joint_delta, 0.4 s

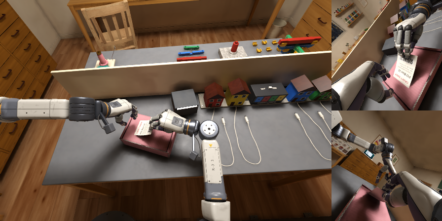R joints 64 45 -52 70 -30 74 100, 594 -165 132, 1 76 -64, -2 64 76, 0, tips 15 42 123, 24 52 125, 7 52 125, -10 42 56, -22 41 51. L joints 110 17 -100 91 78 -61 55, 595 -53 131, 3 -1 -100, -90 43 -3, 30, tips 15 -24 124, 24 -70 125, 6 -69 125, -10 -40 66, -22 -39 60. Torso joints 527. Base. Camera 335 -335 696, 51 21 -83, 30 -95 -5

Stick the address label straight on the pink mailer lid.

R474502501476502521462500t502513495i498492497m499493496r499501499l501500500 L482435480461475516543501t500500500i500500500m500500500r500500500l500500500 T498
